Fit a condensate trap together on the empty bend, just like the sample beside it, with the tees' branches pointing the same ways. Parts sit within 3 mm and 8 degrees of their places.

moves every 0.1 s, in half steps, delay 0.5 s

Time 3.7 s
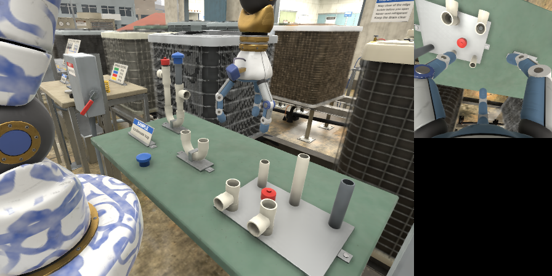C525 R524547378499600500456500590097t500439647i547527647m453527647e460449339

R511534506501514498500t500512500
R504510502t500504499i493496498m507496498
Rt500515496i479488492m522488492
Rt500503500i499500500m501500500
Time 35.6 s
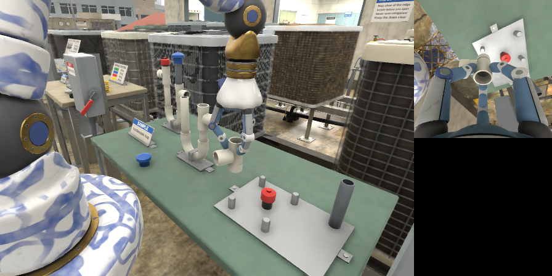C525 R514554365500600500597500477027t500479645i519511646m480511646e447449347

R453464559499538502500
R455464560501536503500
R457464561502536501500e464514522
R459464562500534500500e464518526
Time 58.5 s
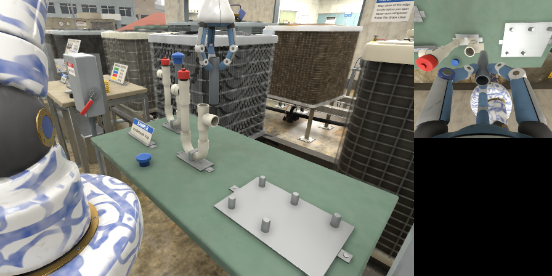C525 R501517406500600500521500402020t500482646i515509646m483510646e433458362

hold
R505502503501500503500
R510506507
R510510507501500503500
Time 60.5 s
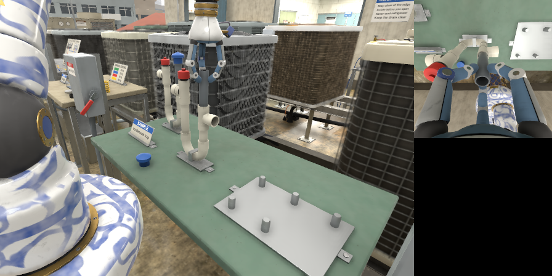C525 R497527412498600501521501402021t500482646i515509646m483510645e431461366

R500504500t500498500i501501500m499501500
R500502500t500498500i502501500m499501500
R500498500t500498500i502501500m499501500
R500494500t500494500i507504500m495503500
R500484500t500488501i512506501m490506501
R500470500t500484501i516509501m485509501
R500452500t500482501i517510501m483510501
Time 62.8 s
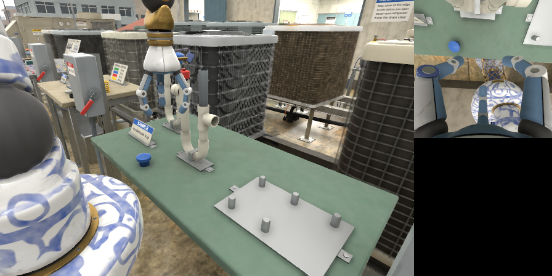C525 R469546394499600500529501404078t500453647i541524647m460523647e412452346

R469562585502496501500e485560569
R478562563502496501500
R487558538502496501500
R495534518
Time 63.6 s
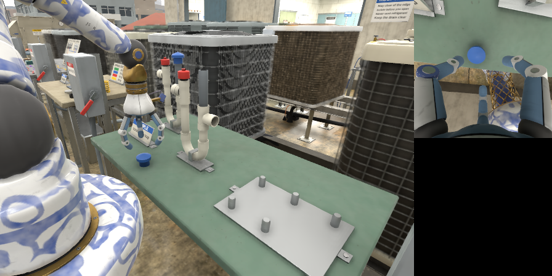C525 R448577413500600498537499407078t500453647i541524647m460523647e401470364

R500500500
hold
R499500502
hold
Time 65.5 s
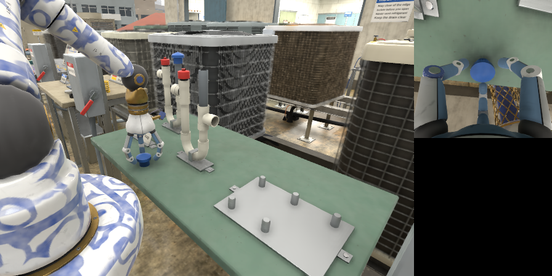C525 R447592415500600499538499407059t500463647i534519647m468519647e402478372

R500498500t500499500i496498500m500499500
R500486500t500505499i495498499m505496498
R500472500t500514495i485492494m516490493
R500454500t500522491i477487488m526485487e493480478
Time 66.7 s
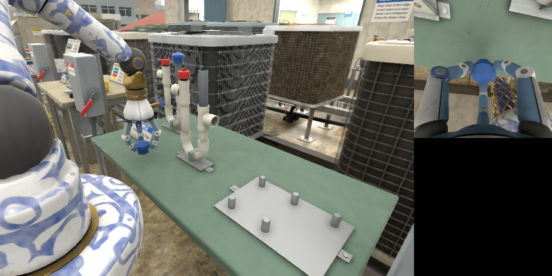C525 R447579416500600500538500407041t500472646i525514646m475515647e401471365

R537400499e525476479
R549404496e532480487
R558410497e536484496
R571420494e542488506
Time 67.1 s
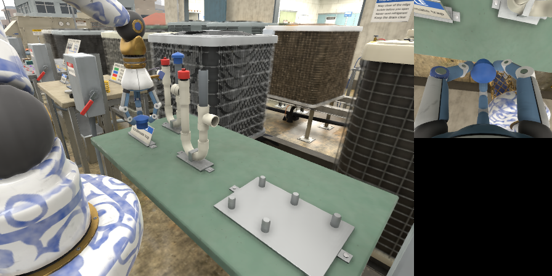C525 R449556415500600500537500407041t500472646i525514646m475515647e403462356

R581432495e546492515
R590438493e550496521
R591442494e552500525
R591448494e556506527
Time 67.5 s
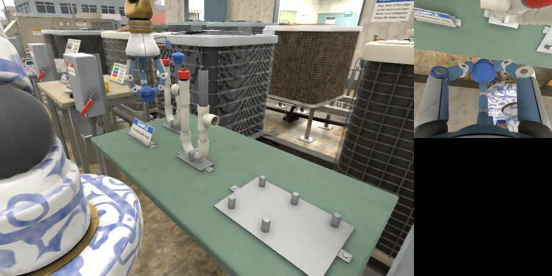C525 R457535415500600500537500407041t500472646i525514646m475515647e408457351

R590456493e558510528
R575476494e548512525
R555494495e533510519
R529502497
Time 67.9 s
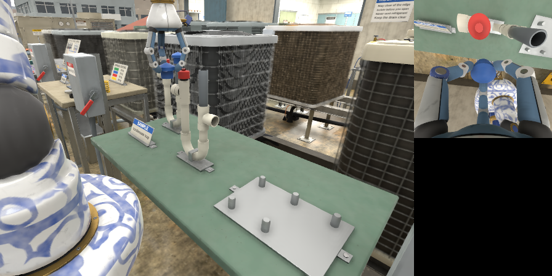C525 R473519413500600500537500407041t500472646i525514646m475515647e418455354

R510500498
hold
hold
R501502503
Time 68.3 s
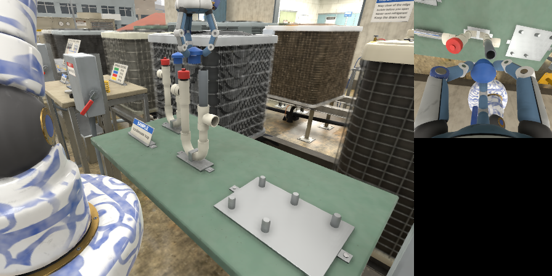C525 R492510411500600499537499407041t500472646i525514646m475515647e430456359

R503506506499500502500
R505510507498500504500
R503514506
R503514504497500501500
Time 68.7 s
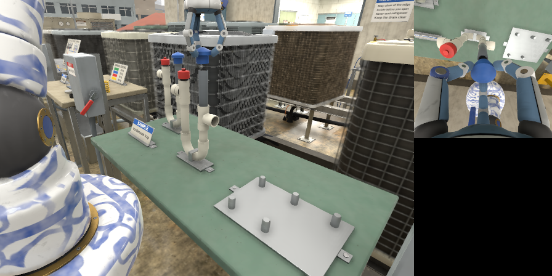C525 R495510411500600499537499407041t500472646i525514646m475515647e432457361

R500516500
R500518500500500500500
R500520500
R500522500
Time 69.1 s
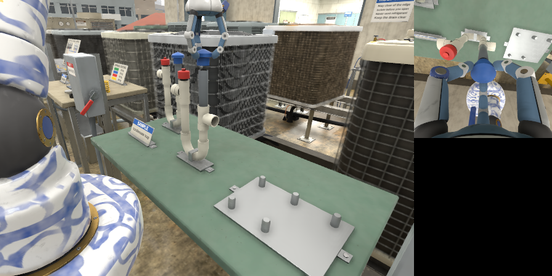C525 R496512412498600498537499407041t500472646i525514646m475515647e434458362

R502524501
R500524500
R500522500
R498514499
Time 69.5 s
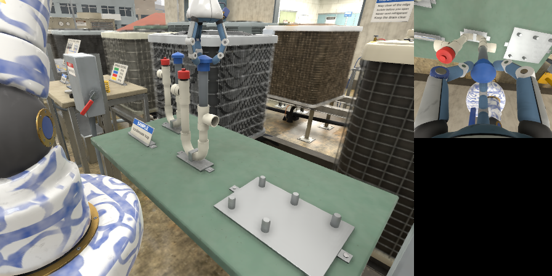C525 R496516412498600498537498407041t500472646i525514646m475515647e434459364

hold
R502514501
hold
Rt500516494i480489491m521487490
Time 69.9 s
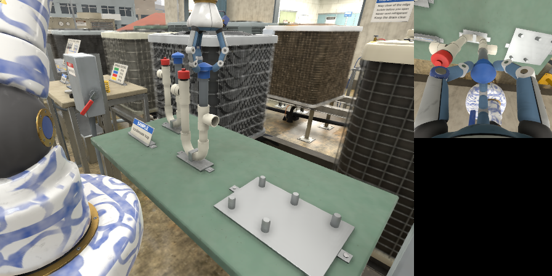C525 R496520412498600498538499407041t500473646i525514646m475515646e433460364

R502512501t500506498i493496498m508495498
R502510501t500499500i500500501m500500501
R500508500t500499500i501500500m499500500
R500506500t500498500i501501500m499501500
R500498500t500498500i502501499m499501499
R500490500t500494500i505503500m496502499
R500482500t500488500i510506500m490505499
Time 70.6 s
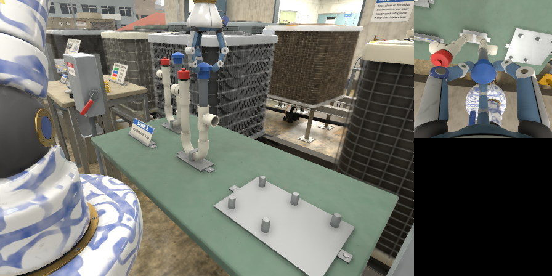C525 R496520412499600498538499407042t500472646i525515646m475516646e433460364

R501472498t500484500i513508501m487507500
R501460498
R499450497
R491450486m497501500
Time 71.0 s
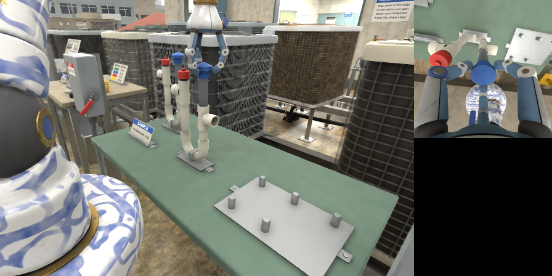C525 R496521412498600498537498407047t500470646i527516646m473517647e433460364

R482456470501500498500i501500500e482480470
R470470450503500499500
R460484438503500499500
R466494444501500498500
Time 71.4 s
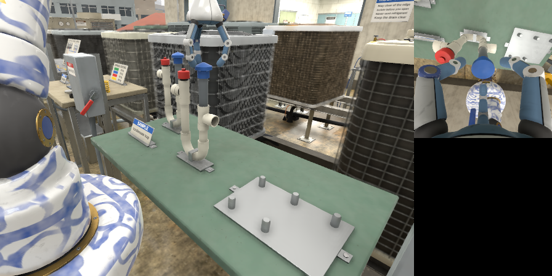C525 R496515412498600498537498407074t500455646i539523647m462523646e434459363

R478498459
R488502480
hold
hold
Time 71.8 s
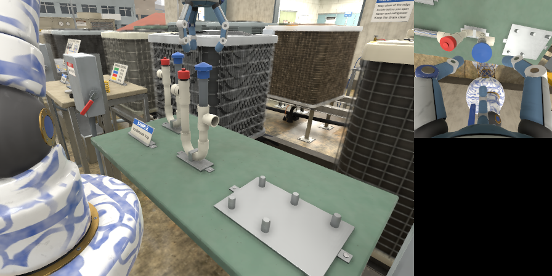C525 R493506407499600499537499407079t500453646i541524647m459524646e430454356

hold
hold
hold
hold
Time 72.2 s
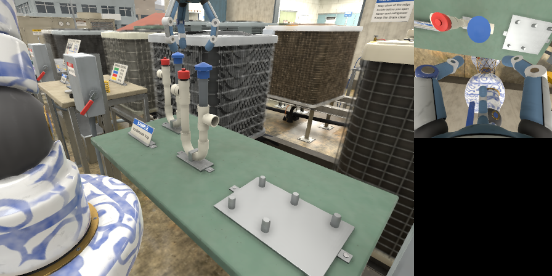C525 R487506398500600500537500407079t500453646i541524647m459524646e426449345

hold
hold
hold
hold
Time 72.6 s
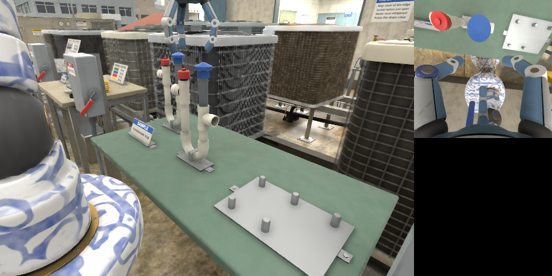C525 R487506398500600500537500407079t500453646i541524647m459524646e426449345

hold
hold
hold
hold
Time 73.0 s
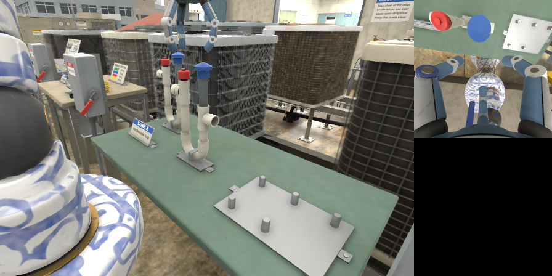C525 R487506398500600499537500407079t500453646i541524647m459524646e426449345

hold
hold
hold
hold
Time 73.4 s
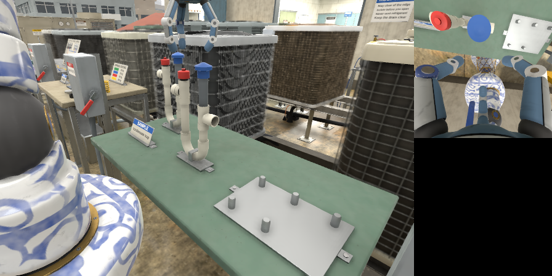C525 R487506398500600499537500407079t500453646i541524647m459524646e426449345

done
